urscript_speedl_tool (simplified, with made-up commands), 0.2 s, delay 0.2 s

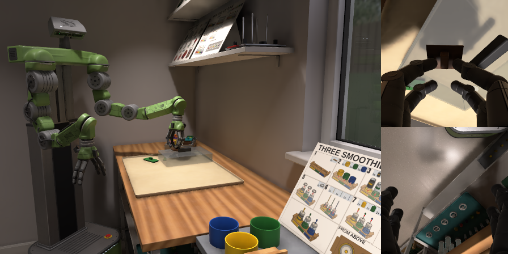R -476 443 1315, 0 100 0, 45 0 89, 126, tips 18 -74 147, 18 74 147, -18 74 147, -18 -74 147. L -99 390 1721, -11 98 -15, 82 0 -57, 20, tips 18 18 147, 18 -18 146, -18 -18 146, -18 18 146. Base. Camera 480, 0 16 99, 100 1 0

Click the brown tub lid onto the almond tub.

right: speedl(in_tool([0.000, 0.000, 0.000, 0.00, 0.00, 0.00]), a=5)
right: rq_move(0)
right: set_thumb([0.000, 0.000, 0.000])
right: set_index([0.000, 0.000, 0.000])
right: set_middle([0.000, 0.000, 0.000])
right: set_ring([0.000, 0.000, 0.000])
left: speedl(in_tool([0.001, 0.000, 0.006, 0.00, 0.00, 0.00]), a=5)
left: rq_move(214)
left: set_thumb([0.000, -0.005, 0.000])
left: set_index([0.000, 0.000, 0.000])
left: set_middle([0.000, 0.000, 0.000])
left: set_ring([0.000, -0.005, 0.000])
set_base([0.000, 0.000, 0.00])
